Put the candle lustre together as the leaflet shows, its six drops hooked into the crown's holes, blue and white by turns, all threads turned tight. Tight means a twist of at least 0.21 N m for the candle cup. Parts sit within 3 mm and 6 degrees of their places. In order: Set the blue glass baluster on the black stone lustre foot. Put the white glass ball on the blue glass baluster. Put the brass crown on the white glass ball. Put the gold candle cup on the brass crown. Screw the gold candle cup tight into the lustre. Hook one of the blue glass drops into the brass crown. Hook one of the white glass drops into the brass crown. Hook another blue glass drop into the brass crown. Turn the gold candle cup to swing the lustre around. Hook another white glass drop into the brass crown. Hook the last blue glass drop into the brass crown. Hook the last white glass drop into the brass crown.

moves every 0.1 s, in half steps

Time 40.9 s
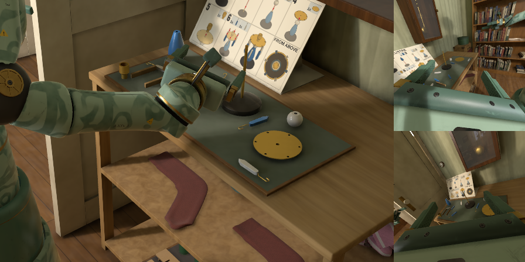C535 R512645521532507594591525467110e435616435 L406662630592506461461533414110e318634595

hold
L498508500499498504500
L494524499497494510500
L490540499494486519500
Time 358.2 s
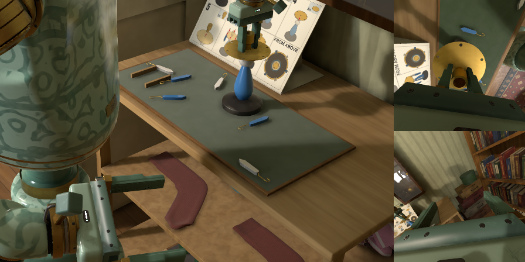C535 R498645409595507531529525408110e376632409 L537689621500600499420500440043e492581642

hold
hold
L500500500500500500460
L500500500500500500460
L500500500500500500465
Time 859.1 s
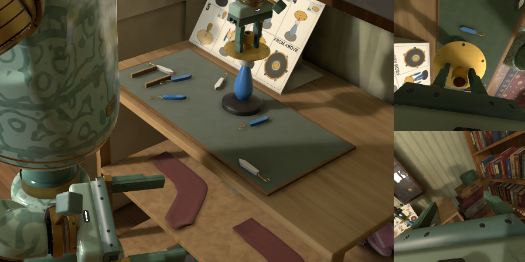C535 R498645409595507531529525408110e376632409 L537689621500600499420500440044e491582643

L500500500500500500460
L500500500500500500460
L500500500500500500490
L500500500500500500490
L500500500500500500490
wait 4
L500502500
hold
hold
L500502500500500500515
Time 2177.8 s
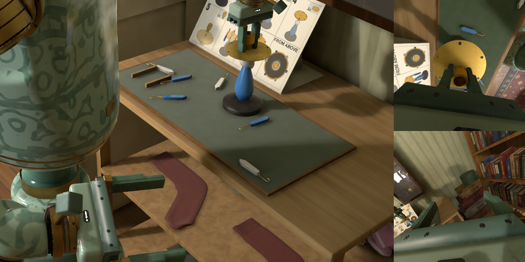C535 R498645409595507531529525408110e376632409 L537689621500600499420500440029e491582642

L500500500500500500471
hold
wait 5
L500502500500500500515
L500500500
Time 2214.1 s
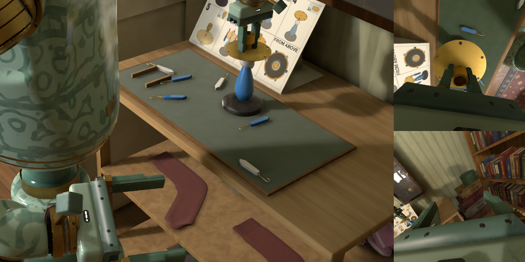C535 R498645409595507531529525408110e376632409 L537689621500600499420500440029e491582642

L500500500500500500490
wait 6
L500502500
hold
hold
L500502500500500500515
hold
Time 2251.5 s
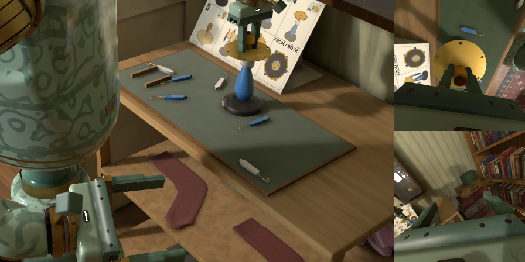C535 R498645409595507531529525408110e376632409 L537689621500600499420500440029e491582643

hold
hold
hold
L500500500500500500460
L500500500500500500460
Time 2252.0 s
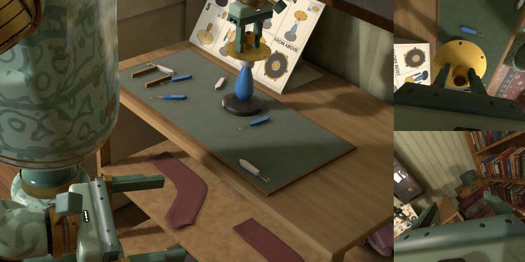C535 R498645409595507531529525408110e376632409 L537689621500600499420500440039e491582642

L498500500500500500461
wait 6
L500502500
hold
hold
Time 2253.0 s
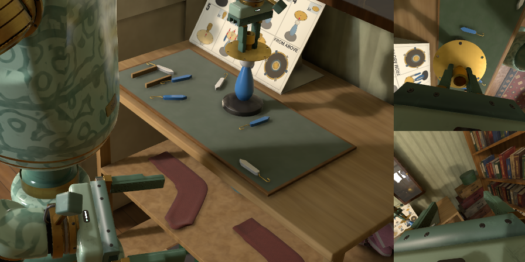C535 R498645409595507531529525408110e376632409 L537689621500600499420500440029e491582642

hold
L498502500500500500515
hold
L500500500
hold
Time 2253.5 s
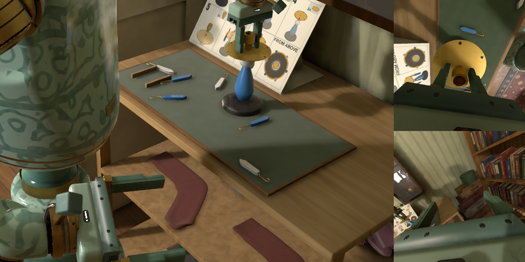C535 R498645409595507531529525408110e376632409 L537689621500600499420500440044e491582642

L500500502500500500460
L500500502500500500460
L500500500500500500471
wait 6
L500502500
hold
hold
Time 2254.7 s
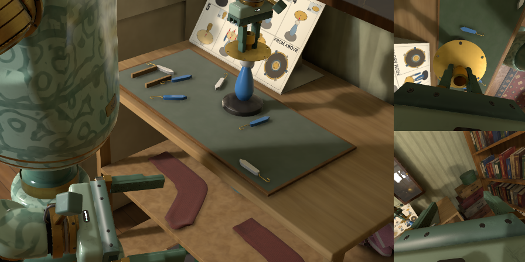C535 R498645409595507531529525408110e376632409 L537689621500600499420500440029e491582642

L500502500500500500515
hold
L500500500
hold
hold
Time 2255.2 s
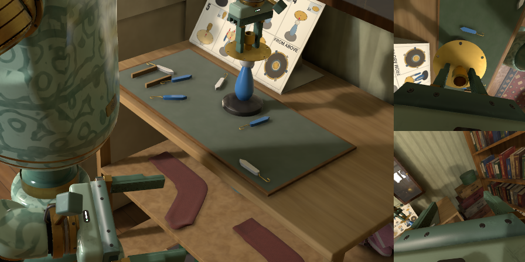C535 R498645409595507531529525408110e376632409 L537689621500600499420500440044e491582642

L500500500500500500460
L500500500500500500460
L500500500500500500460
L500500500500500500490
L500500500500500500490
L500500500500500500490
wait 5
L500502500
hold
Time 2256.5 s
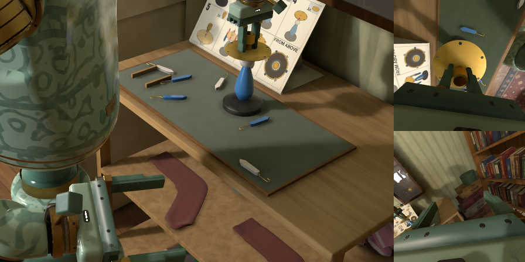C535 R498645409595507531529525408110e376632409 L537689621500600499420500440029e491582642

hold
L498502500500500500515
hold
L500500502
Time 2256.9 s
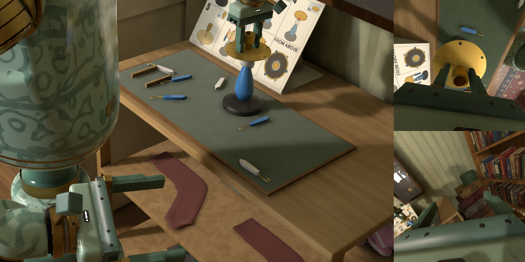C535 R498645409595507531529525408110e376632409 L537689621500600499420500440044e491582642

hold
hold
hold
L498500500500500500460
L498500500500500500460
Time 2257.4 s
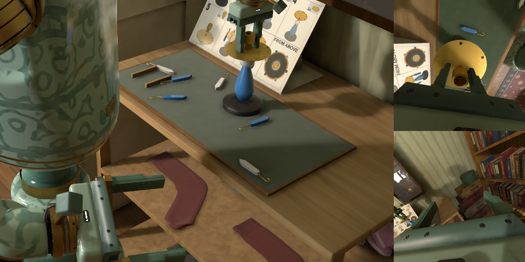C535 R498645409595507531529525408110e376632409 L537689622500600499420500440029e491582642

L500500500500500500460
L500500500500500500490
L500500500500500500490
L500500500500500500490
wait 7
L500500500500500500515
hold
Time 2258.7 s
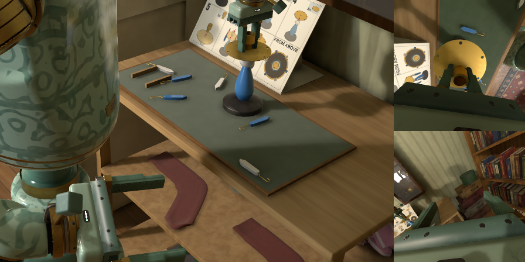C535 R498645409595507531529525408110e376632409 L537689622500600499420500440042e491582642

hold
hold
L500500500500500500460
L500500500500500500460
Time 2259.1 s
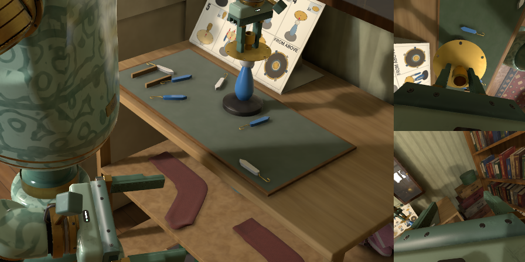C535 R498645409595507531529525408110e376632409 L537689621500600499420500440029e491582642

L500500500500500500461
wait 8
L500500500500500500515
hold
hold
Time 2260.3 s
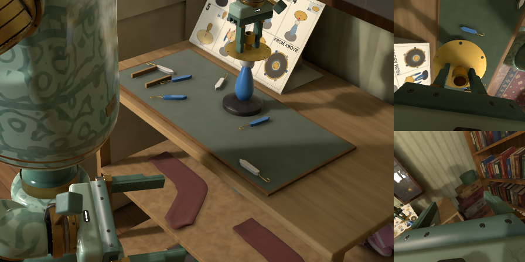C535 R498645409595507531529525408110e376632409 L537689621500600499420500440044e491582642

hold
L500500500500500500460
L500500500500500500460
L500500500500500500471
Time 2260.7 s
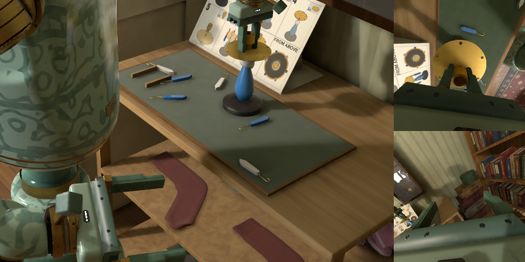C535 R498645409595507531529525408110e376632409 L537689621500600499420500440029e492582642

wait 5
L500502500
hold
hold
L500502500500500500515
hold
L500500500
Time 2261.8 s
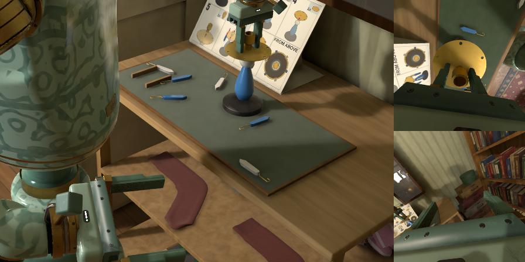C535 R498645409595507531529525408110e376632409 L537689621500600499420500440044e492582642

hold
L498500500500500500460
L498500500500500500460
L500500500498500500470
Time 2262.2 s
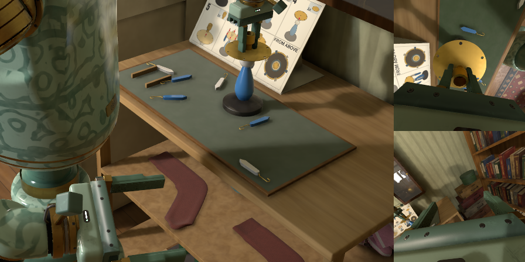C535 R498645409595507531529525408110e376632409 L537689621500600499420500440029e492581642

hold
hold
L500500500500500500500
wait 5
L498502500500500500515
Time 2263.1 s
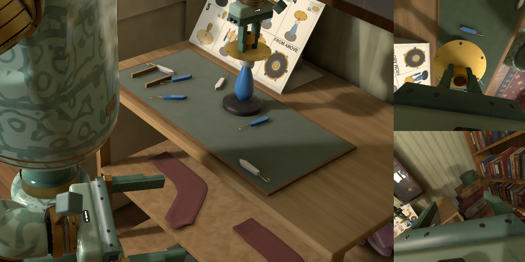C535 R498645409595507531529525408110e376632409 L537689621500600499420500440029e491582642

L498500500
hold
hold
L500500500500500500460
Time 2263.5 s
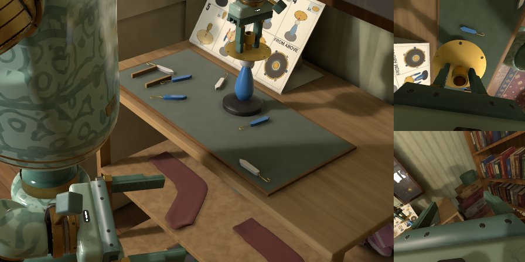C535 R498645409595507531529525408110e376632409 L537689621500600499420500440044e491582642

L500500500500500500460
L500500500500500500468
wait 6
L500502500
hold
hold
hold
L500502500500500500515
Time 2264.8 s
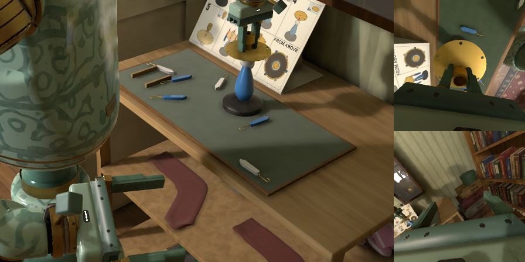C535 R498645409595507531529525408110e376632409 L537689621500600499420500440029e491582642

L500500500
hold
hold
L500500500500500500460
L500500500500500500460
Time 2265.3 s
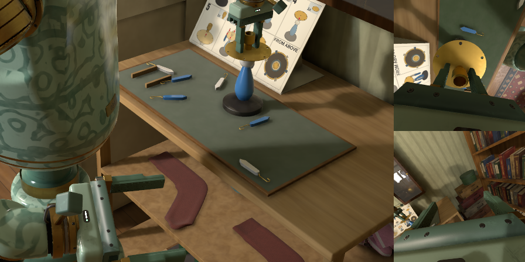C535 R498645409595507531529525408110e376632409 L537689621500600499420500440039e492582642

L500500500500500500461
hold
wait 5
L498502500500500500515
L498500500
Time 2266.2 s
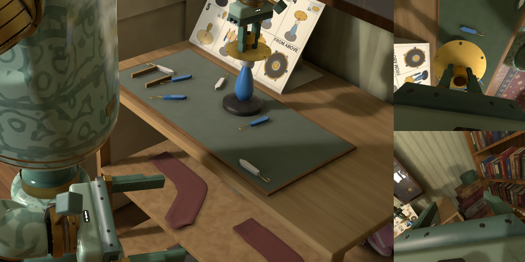C535 R498645409595507531529525408110e376632409 L537689621500600499420500440042e492582642

hold
L500500502
L500500502500500500460
L500500500500500500460
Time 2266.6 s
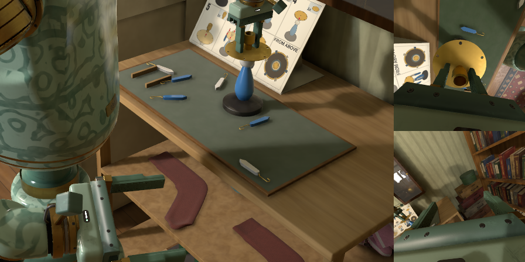C535 R498645409595507531529525408110e376632409 L537689622500600499420500440031e491582642

L500500500500500500460
L500500500500500500490
L500500500500500500490
L500500500500500500490
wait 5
L500502500
hold
hold
L500502500500500500515
hold
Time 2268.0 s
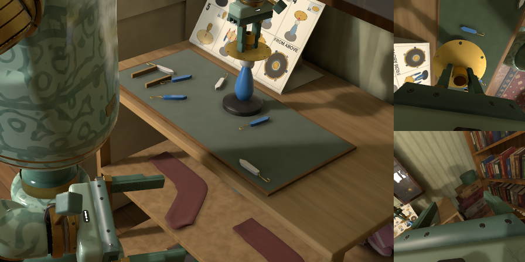C535 R498645409595507531529525408110e376632409 L537689621500600499420500440043e491581642

L500500500
hold
L500500500500500500460
L500500500500500500460
L500500500500500500461
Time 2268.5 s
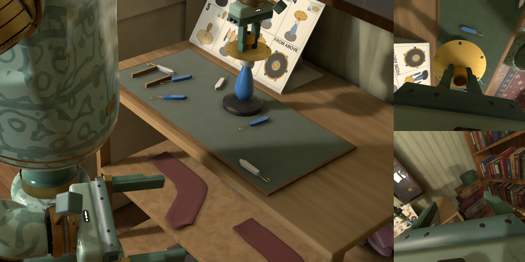C535 R498645409595507531529525408110e376632409 L537689621500600499420500440029e492581642

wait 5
L500502500
hold
hold
L500502500498500500515
hold
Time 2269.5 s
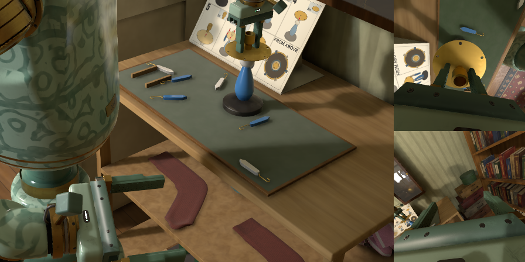C535 R498645409595507531529525408110e376632409 L537689621500600499420499440044e492582642

L498500500
hold
hold
hold
L500500500500500500460
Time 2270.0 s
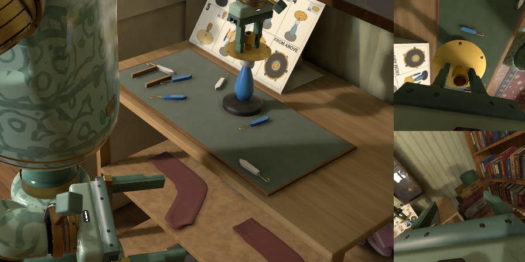C535 R498645409595507531529525408110e376632409 L537689621500600499420499440044e491582642

L500500500500500500460
L500500500500500500460
L500500500500500500490
L500500500500500500490
L500500500500500500490
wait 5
L500502500
hold
hold
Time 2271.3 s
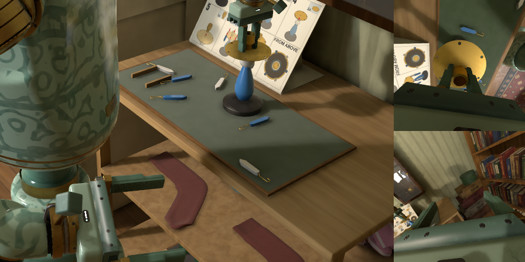C535 R498645409595507531529525408110e376632409 L537689621500600499420499440029e491582642

L500502500500500500515
hold
hold
L498500502
L498500502500500500460
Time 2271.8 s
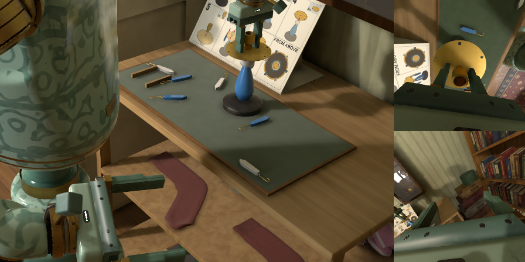C535 R498645409595507531529525408110e376632409 L537689621500600499420499440044e491582642

L500500500500500500460
L500500500500500500471
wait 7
L500502500
hold
hold
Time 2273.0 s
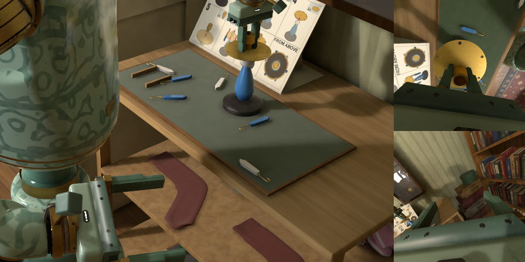C535 R498645409595507531529525408110e376632409 L537689622500600499420500440029e491582642

L500502500500500500515
L500500500
hold
hold
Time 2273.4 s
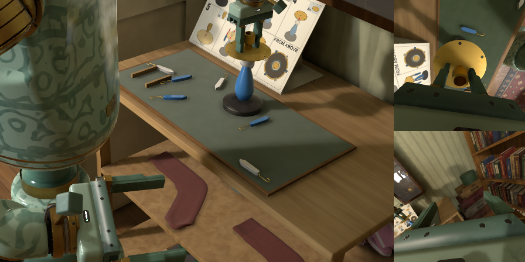C535 R498645409595507531529525408110e376632409 L537689622500600499420500440044e491582642

L500500500500500500460
L500500500500500500460
L500500500500500500471
hold
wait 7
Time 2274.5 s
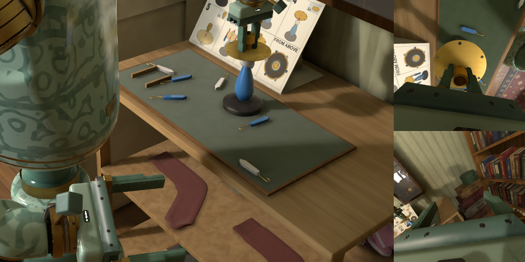C535 R498645409595507531529525408110e376632409 L537689621500600499420500440029e491581642

L500500500500500500515
hold
hold
hold
L500500500500500500460
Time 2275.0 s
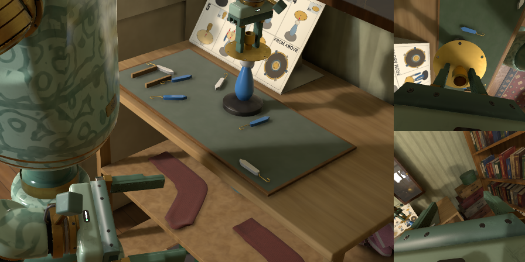C535 R498645409595507531529525408110e376632409 L537689621500600499420500440044e491581642

L500500500500500500460
L498500500500500500470
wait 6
L500502500
hold
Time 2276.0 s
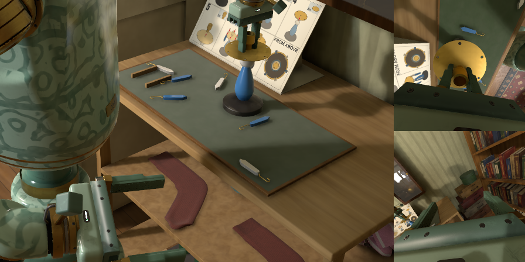C535 R498645409595507531529525408110e376632409 L537689621500600499420500440029e491581642

hold
hold
L500502500500500500515
hold
hold
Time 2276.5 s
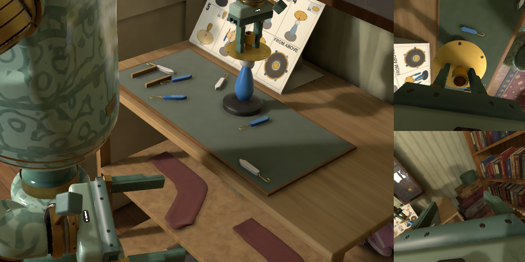C535 R498645409595507531529525408110e376632409 L537689621500600499420500440044e492581642

L498500500
L498500500500500500460
L500500500500500500460
L500500500500500500460
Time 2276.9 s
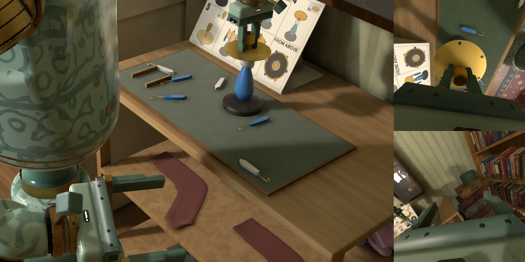C535 R498645409595507531529525408110e376632409 L537689621500600499420499440029e492581642

L500500500500500500490
L500500500500500500490
L500500500500500500490
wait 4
L500502500
hold
hold
L500502500500500500515
hold
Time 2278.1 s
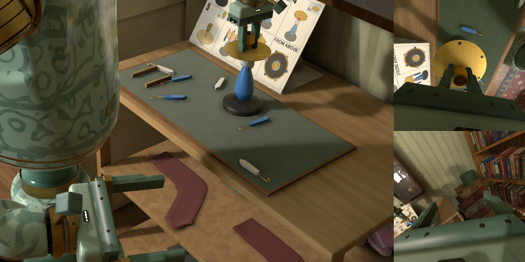C535 R498645409595507531529525408110e376632409 L537689621500600499420500440031e492581642

hold
L500500500
L500500500500500500460
L500500500500500500460
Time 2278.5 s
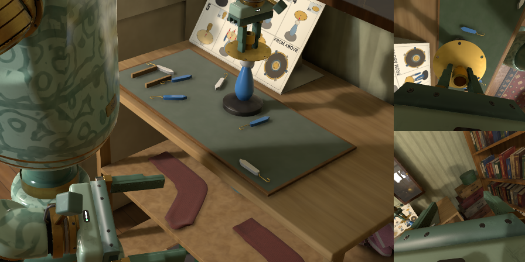C535 R498645409595507531529525408110e376632409 L537689621500600499420500440029e492581642

L498500500500500500467
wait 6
L500502500
hold
hold
hold
L498502500500500500515
